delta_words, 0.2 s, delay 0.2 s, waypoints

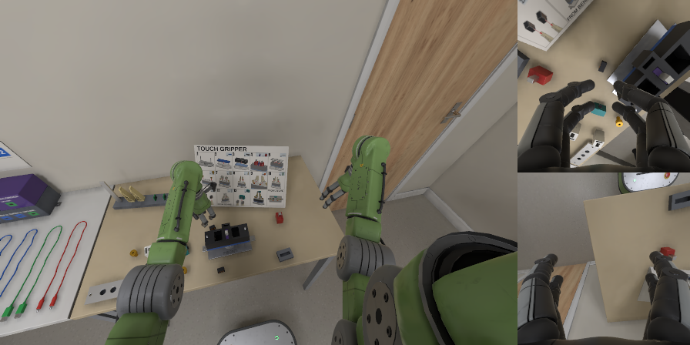R 320 622 426, 0 100 0, -99 0 -11, 126, tips 18 -74 147, 18 74 147, -18 74 147, -18 -74 147. L -219 690 390, 0 100 -2, 75 -1 -66, 26, tips 18 21 147, 18 -21 146, -18 -21 147, -18 21 147. Base. Camera 823, 0 74 67, 100 0 0

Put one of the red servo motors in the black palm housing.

R near 1 tipaway 0i500500500m500500500r500500500 L left 70 away 50 tipaway 1 ccw 36 tipleft 1 close 1t500500500i500500500m500500500r500500500 B500500500
